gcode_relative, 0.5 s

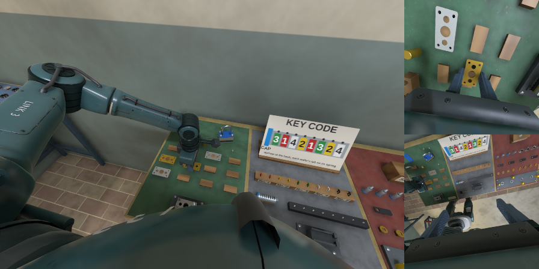R 336 -245 1371, 0 0 -100, 0 -100 0, 110. L 418 138 871, 1 0 -100, -100 0 -1, 34. Base. Head 14 48. Camera 106 19 1411, 65 16 -74, 24 -97 0

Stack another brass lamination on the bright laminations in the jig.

T2 G91 G1 X-15.3 Y-2.2 Z14.5 A0.0 B0.0 C0.0 S0.0
